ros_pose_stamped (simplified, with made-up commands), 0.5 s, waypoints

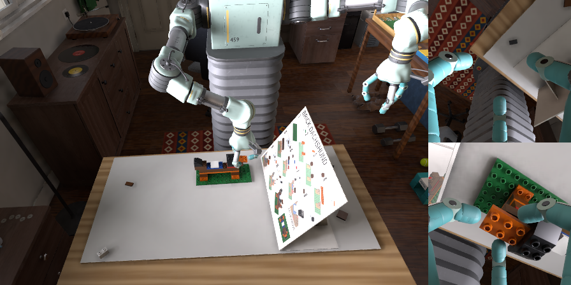R 448 -27 96, 0 2 -100, 5 -100 -2, 45, tips 0 -31 131, 27 15 132, -27 15 132. L 440 424 344, 0 0 -100, 97 -26 0, 69, tips 0 43 146, 37 -21 146, -37 -21 146. Base. Camera 1207 -86 906, -73 -4 -68, -1 100 -5
right_pose: {position: {x: 0.4475, y: -0.0267, z: 0.0958}, orientation: {x: -1.000, y: -0.026, z: 0.001, w: 0.011}}
right_gripper: {position: 0.0454}
right_thumb: {thumb_x: 0.0000, thumb_y: -0.0308, thumb_z: 0.1313}
right_index: {index_x: 0.0268, index_y: 0.0146, index_z: 0.1319}
right_middle: {middle_x: -0.0272, middle_y: 0.0146, middle_z: 0.1319}
left_pose: {position: {x: 0.4396, y: 0.4242, z: 0.3443}, orientation: {x: 0.793, y: 0.610, z: 0.000, w: 0.002}}
left_gripper: {position: 0.0695}
left_thumb: {thumb_x: 0.0000, thumb_y: 0.0429, thumb_z: 0.1460}
left_index: {index_x: 0.0371, index_y: -0.0215, index_z: 0.1457}
left_middle: {middle_x: -0.0368, middle_y: -0.0212, middle_z: 0.1459}
base: {forward: 0.0000, left: 0.0000, turn_left: 0.000}

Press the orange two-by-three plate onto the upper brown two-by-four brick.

right_pose: {position: {x: 0.4481, y: -0.0269, z: 0.1127}, orientation: {x: -1.000, y: -0.025, z: 0.001, w: 0.002}}
right_gripper: {position: 0.0474}
right_thumb: {thumb_x: 0.0000, thumb_y: -0.0321, thumb_z: 0.1325}
right_index: {index_x: 0.0276, index_y: 0.0162, index_z: 0.1323}
right_middle: {middle_x: -0.0280, middle_y: 0.0151, middle_z: 0.1321}
left_thumb: {thumb_x: 0.0000, thumb_y: 0.0431, thumb_z: 0.1453}
left_index: {index_x: 0.0371, index_y: -0.0216, index_z: 0.1456}
left_middle: {middle_x: -0.0369, middle_y: -0.0213, middle_z: 0.1458}
base: {forward: 0.0000, left: 0.0001, turn_left: 0.000}
